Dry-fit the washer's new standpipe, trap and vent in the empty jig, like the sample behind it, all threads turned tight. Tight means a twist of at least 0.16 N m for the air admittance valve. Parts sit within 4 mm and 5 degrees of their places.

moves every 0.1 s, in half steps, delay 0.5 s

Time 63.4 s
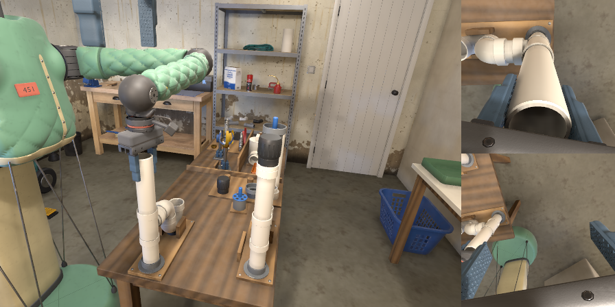C522 R469500340500600500482500402110e349469307 L448583412500600500454500411048e467516537

hold
hold
L498506502
L498500502500500500528
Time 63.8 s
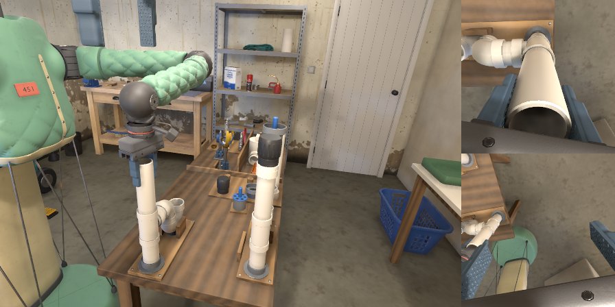C522 R469500340500600500482500402110e349469307 L448586412499600500454500411048e467518536

L498498502
hold
L496494504
hold
hold
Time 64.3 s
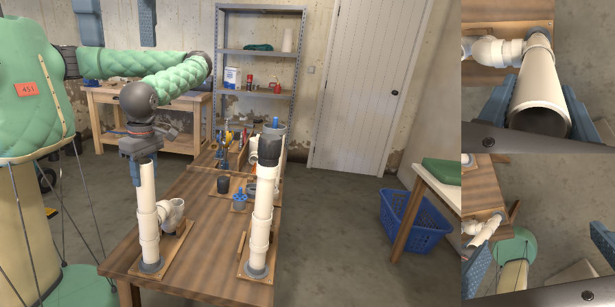C522 R470500340500600500482500402110e349469307 L448586412500600500454500411048e467518536

hold
hold
L500470502e499488494
L500436502e497466492
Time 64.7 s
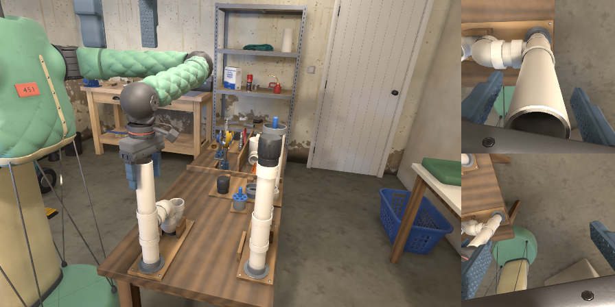C522 R470500340500600500482500402110e349469307 L448586412500600500454500411076e467518537

L498406502
L499396508
L516396525
L534412547500498500500
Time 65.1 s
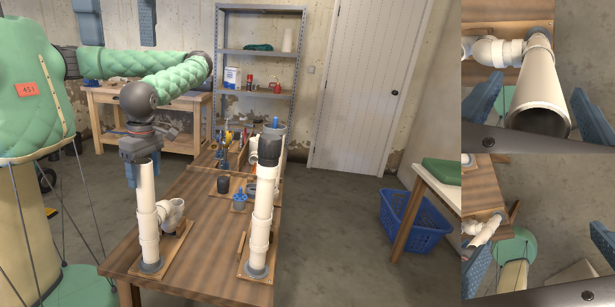C522 R470500340500600500482500402110e349469307 L448586412500600500454500411076e467517537

L555434569500496500500e498478562
L564454582e497486573
L571468592500496500500e495496579
L571480592e493504577
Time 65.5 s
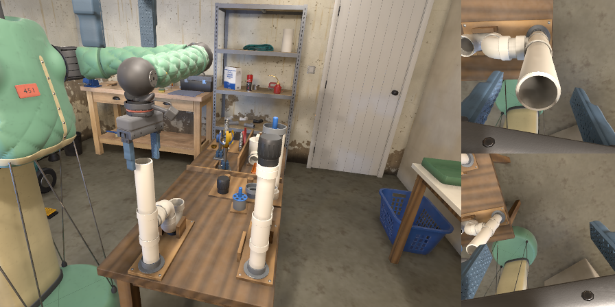C522 R469500340500600500482500402110e349470307 L448567413500600500454500411076e466506539

L573488592500496500500e491508577
L573492594
L571496592500498500500
L573500592500496500500
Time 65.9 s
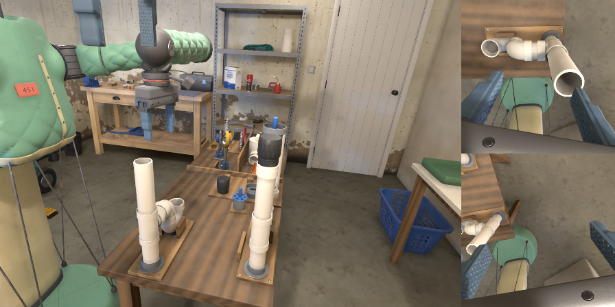C522 R470500340500600500482500402110e349469307 L460555427500600500455500410076e465501556

L577504595e486516562
L575504593502496500500e485512556
L573504592e486512547
L573506592500496498500
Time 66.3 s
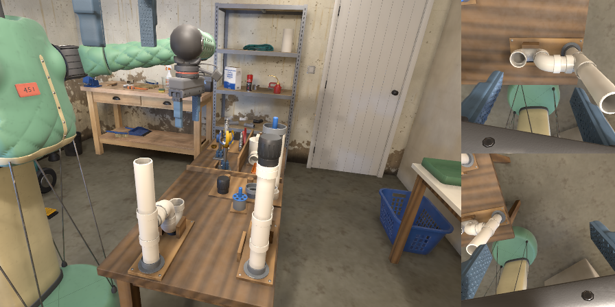C522 R469500340500600500482500402110e349470307 L476553446500600500458499409076e462503574

L573506590500496498500
L575506591
L575506593500496500500e487512533
L575508593
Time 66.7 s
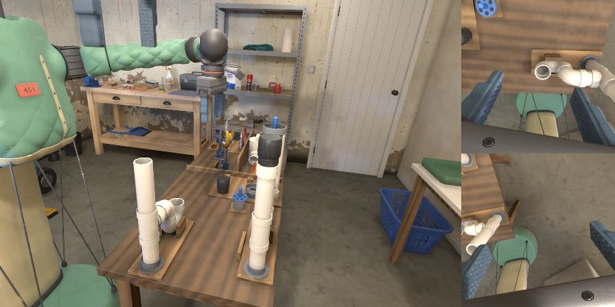C522 R470500340500600500482500402110e349470307 L492554465499600500460500408076e458505589

L575508591500496498500
L575510591
L573510590e495512513
L575512593502496500500e497512508
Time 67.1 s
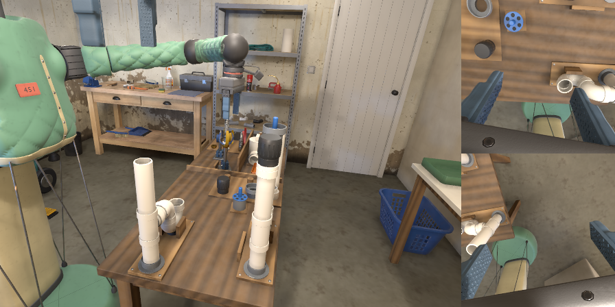C522 R469500340500600500482500402110e349470307 L508556483499600500462500408076e454507600

L573510590e500514502
L575514591500496500500e502514498
L575516591500496498500
L573518590500496498500
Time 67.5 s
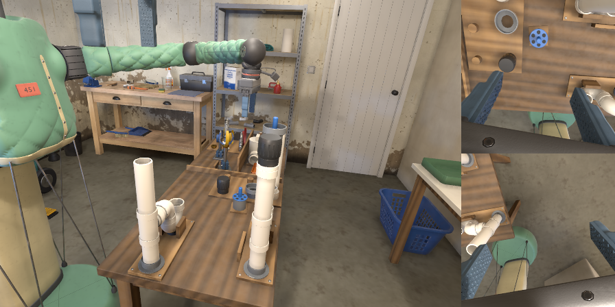C522 R470500340500600500482500402110e349470307 L525558502500600500464499407076e451510607

L573522590
L572530588500496498500e518522474
L564546578e519522470
L557556569
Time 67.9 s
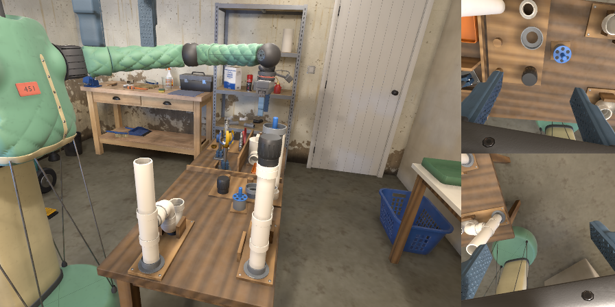C522 R470500340500600500482500402110e349470307 L541562521499600500467499406076e449512610

L536560545
L518554522502498498500
L503532508
hold
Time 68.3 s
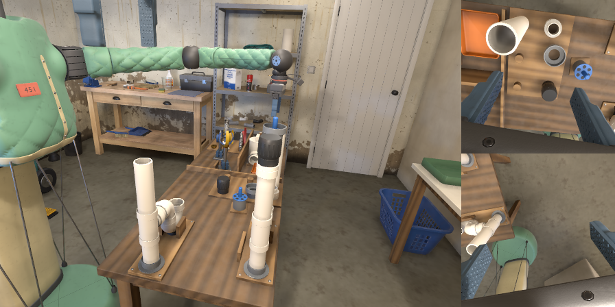C522 R470500340500600500482500402110e348470307 L556568539499600500469499405076e450515610

hold
hold
L496522502
L496546502498500502500
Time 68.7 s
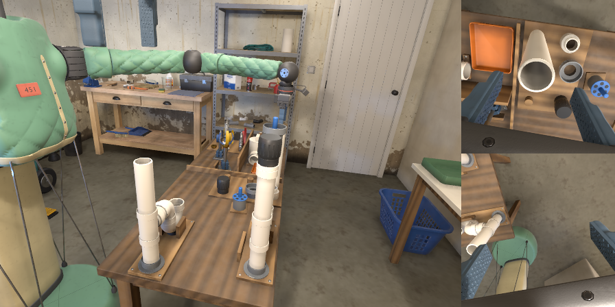C522 R470500340500600500482500402110e348470307 L563580547500600500470500405076e451520609

L496566502e516534472
L498564502
L496558500
L496546500500500498500
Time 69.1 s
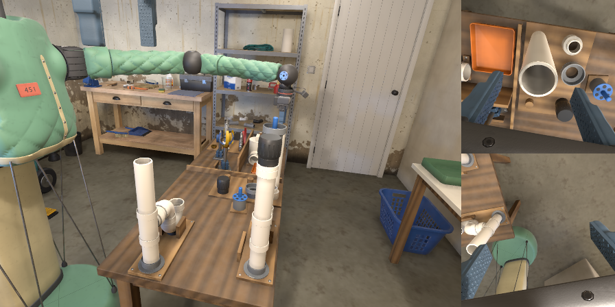C522 R469500340500600500482500402110e348470307 L563580547501600500470501405076e451521609

L496528500
L496512502
L498500502
hold
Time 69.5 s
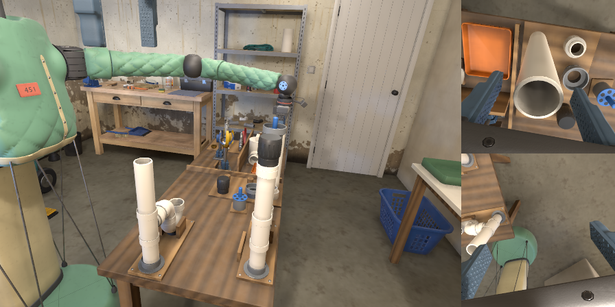C522 R470500340500600500482500402110e348470307 L563594547499600500470500405076e451526608

L498498502500500500460
L498498502500500500460
L498498502500500500460
hold
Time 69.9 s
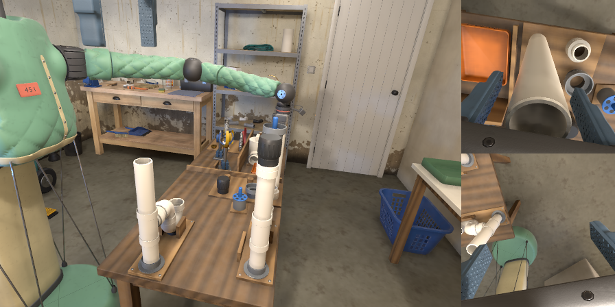C522 R469500340500600500482500402110e348470307 L563599547500600500470500405076e451529608

L496496500500500500460
L496496500500500500490
L498496502500500500490
L498496502500500500490
hold
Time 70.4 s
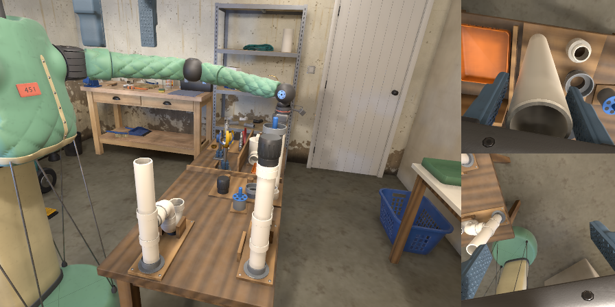C522 R470500340500600500482500402110e348470307 L563600547500600500470500405047e451529608

hold
hold
hold
L498474502
L496448500
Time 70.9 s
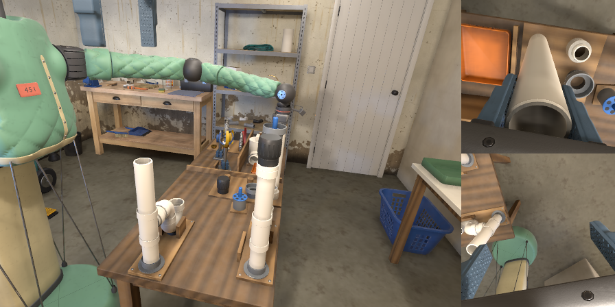C522 R470500340500600500482500402110e348470307 L563600547500600500470500405048e451529608

L489422495e509470485
L479412488e505466489
L461412473e502468496
L444420455498498500500e500478500
L430434442e500482500
R498498502 L422448437500498500500e502484498
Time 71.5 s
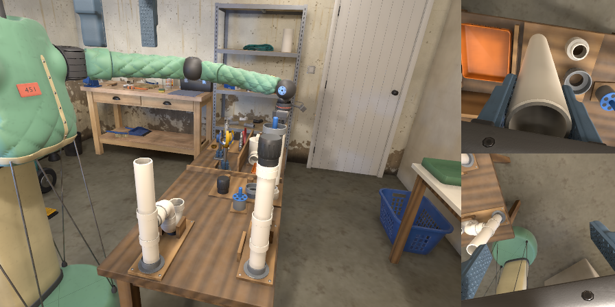C522 R470500340500600500482500402110e348470307 L562591546500600500470500405048e451525609

L418460435500498500500e504490496
Re523504508 L417462431e506488495
L415466432498498500500e507492489
L415470432e507492487
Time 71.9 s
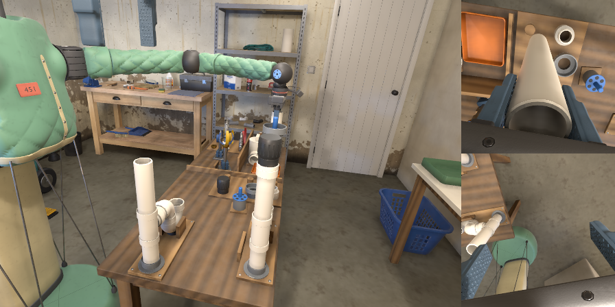C522 R469500340500600500482500402110e348470306 L552575538500600500471500404048e448517613

L415470432500498502500
L413476432500498502500
L413472430500498500500
L415476432498498500500e514494477
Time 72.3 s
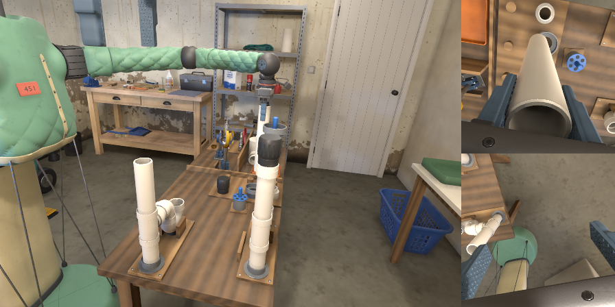C522 R470501340500600500482500402110e349471306 L535568524500600500472500404048e446514616

L415478432498498500500e517492470
L411480430e519490466
L411482430500498500500e521490462
L413484432
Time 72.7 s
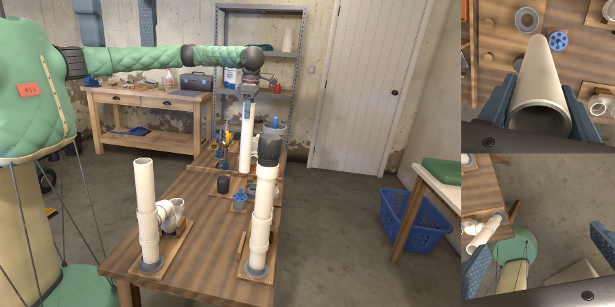C522 R470500340500600500482500402110e349471306 L518563509500600500474500404048e447512615

L415484432500498500500
L413488432
L414492434498496502500e525494447
L411496432
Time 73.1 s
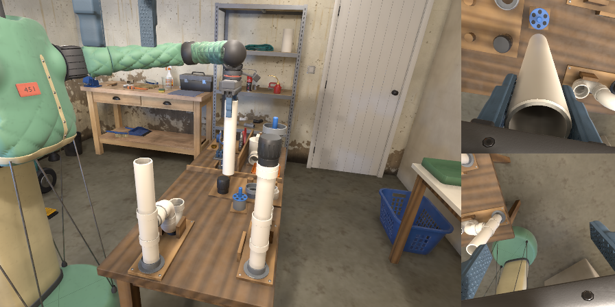C522 R469500340500600500482500402110e349471306 L500559495500600500475500403048e449508611

L414502434500498500500
L414514434
L422528439500498500500
L433540450e523518446
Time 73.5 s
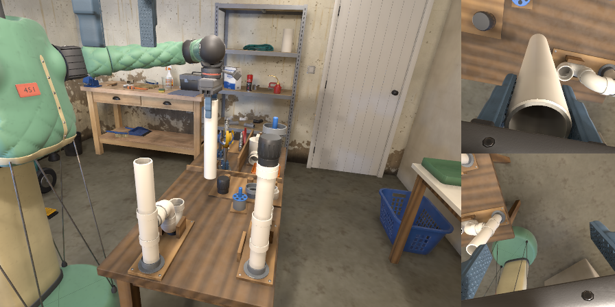C522 R470500340500600500482500402110e349470307 L482557480500600500477500403048e453506603

L455544470e517522462
L475542486e512526475
L490526499
L496508502
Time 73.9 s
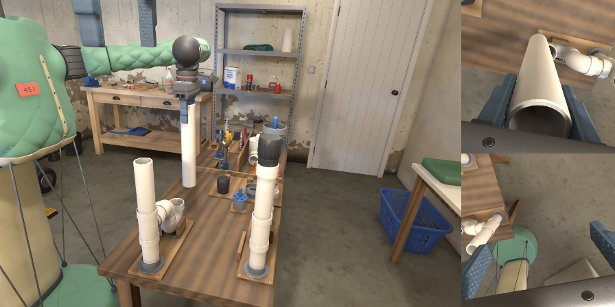C522 R469500340500600500482500402110e349470307 L465561466500600500478500402048e457507592

hold
hold
L498508502
L498522502
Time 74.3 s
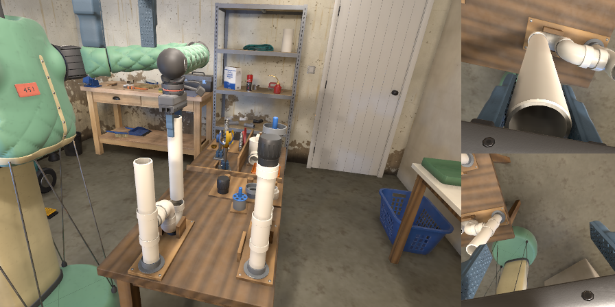C522 R470500340500600500482500402110e349470307 L458570461500600500478500402048e459510587

L498528504
L498524504
L498522504
L498526504
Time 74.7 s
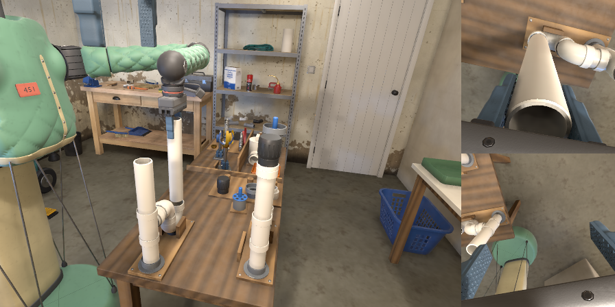C522 R469500340500600500482500402110e349470307 L458570461500600500478500402048e460510587

L498532502
L500534502
L500526502
hold
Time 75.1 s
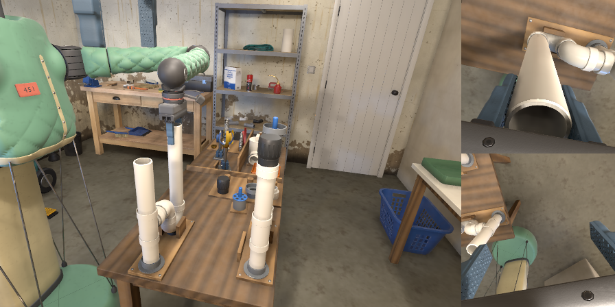C522 R469500340500600500482500402110e349470307 L458575461500600500478500402048e460513587

hold
hold
L496506502
L496500502500498500528
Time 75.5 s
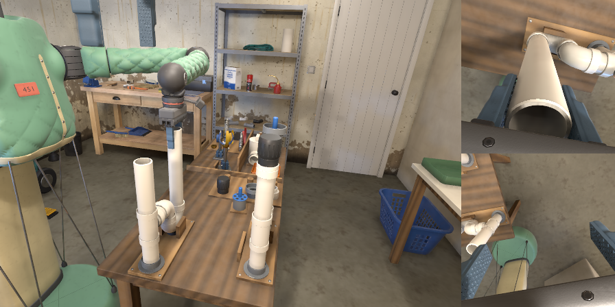C522 R469500340500600500482500402110e349470307 L459579461500600500478500402048e460516587

L498498502
hold
hold
L496494504
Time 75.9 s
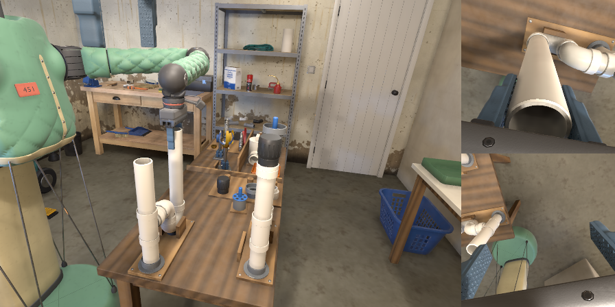C522 R469500340500600500482500402110e349470307 L459579461500600500478500402048e460516587

hold
hold
hold
hold
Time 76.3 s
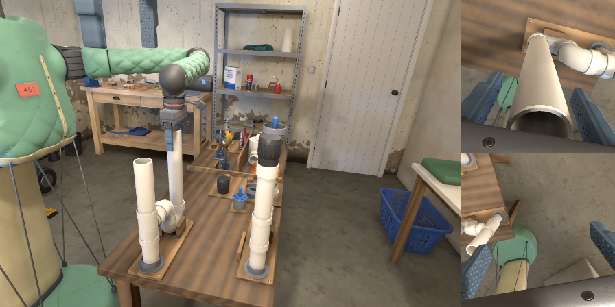C522 R470500340500600500482500402110e349470307 L459579461500600500479500402076e460516587

hold
L496470502e501486494
L496442502e500468496
L498416502
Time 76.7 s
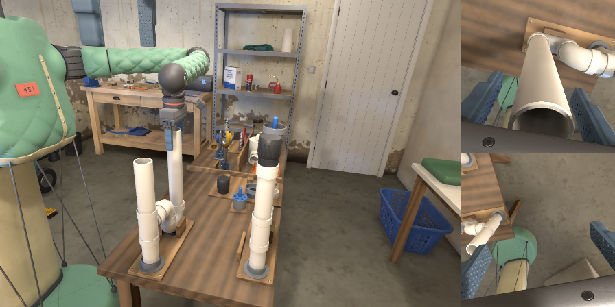C522 R469500340500600500482500402110e349470307 L459579461500600500479500402076e460516587

L500408504
L517412512
L536430525500502500500
L562454540
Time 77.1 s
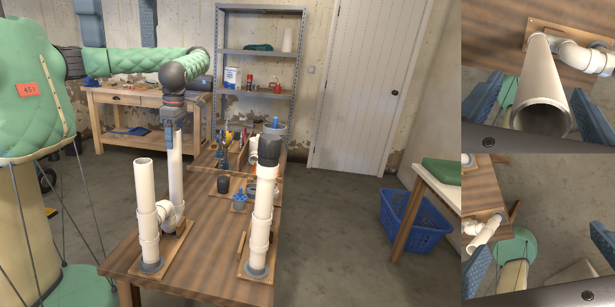C522 R470500340500600500482500402110e349470307 L459573461500600500479500402076e460512588

L579480553500502500500e489504531
L590506558e489514533
L588528558500502500500e492526527
L584546557500502500500e494536525
